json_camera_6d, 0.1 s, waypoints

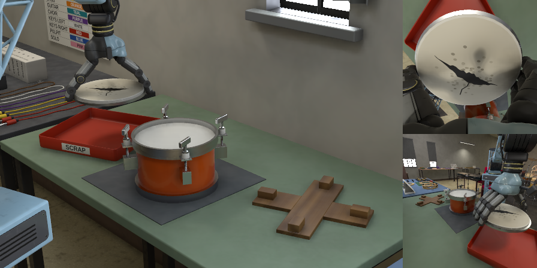R -264 -115 1932, 5 93 38, 94 -17 29, 152, tips 0 -116 159, 30 108 166, 0 113 164, -30 109 166. Camera 1555, -3 -93 -37
{"arm": {"position": [-0.264, -0.115, 1.932], "rotation": [-0.328, -0.341, 0.881, 0.943, -0.167, 0.287], "gripper": 0.152, "thumb": [0.000, -0.116, 0.159], "index": [0.030, 0.108, 0.166], "middle": [0.000, 0.113, 0.164], "ring": [-0.030, 0.109, 0.166]}}

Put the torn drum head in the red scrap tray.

{"arm": {"position": [-0.298, -0.043, 1.981], "rotation": [-0.370, -0.339, 0.865, 0.928, -0.184, 0.325], "gripper": 0.152, "thumb": [0.000, -0.102, 0.167], "index": [0.030, 0.100, 0.170], "middle": [0.000, 0.105, 0.168], "ring": [-0.030, 0.099, 0.171]}}
